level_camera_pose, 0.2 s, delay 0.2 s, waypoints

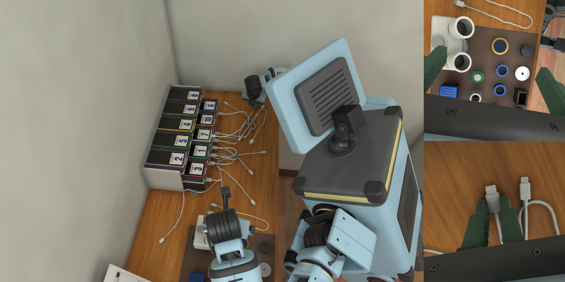R 172 1104 1108, 14 93 34, 93 1 -38, 15. L 16 847 355, 10 91 40, 97 0 -24, 110. Base. Camera 1125, -4 78 62, 100 5 0
R543776527514593534593501462015 L504712339510591540597500476110 B500500500

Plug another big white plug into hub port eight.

R535766520496593537600501507000 L504712338
